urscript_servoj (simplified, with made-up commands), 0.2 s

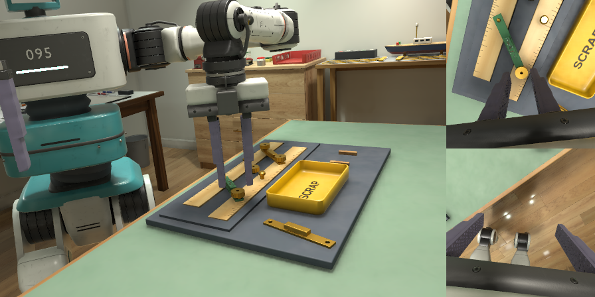R joints 109 19 -91 81 -73 98 -117, 484 -67 170, 0 0 -100, 0 -100 0, 128. L joints 94 63 -88 108 93 -94 -152, 434 307 63, 0 0 -100, 30 95 0, 35. Torso joints 280. Base. Camera 1011 135 307, -92 25 -30, 29 95 -10
right: servoj([1.9066, 0.3297, -1.5931, 1.4147, -1.2682, 1.7042, -2.0392])
right: rq_move(0)
left: servoj([1.6445, 1.0915, -1.5431, 1.8857, 1.6301, -1.6482, -2.6536])
left: rq_move(185)
set_torso([0.280])
set_base([0.000, 0.000, 0.0000])

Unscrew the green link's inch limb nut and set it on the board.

left: servoj([1.6184, 1.0978, -1.5520, 1.8918, 1.6088, -1.6223, -2.6546])
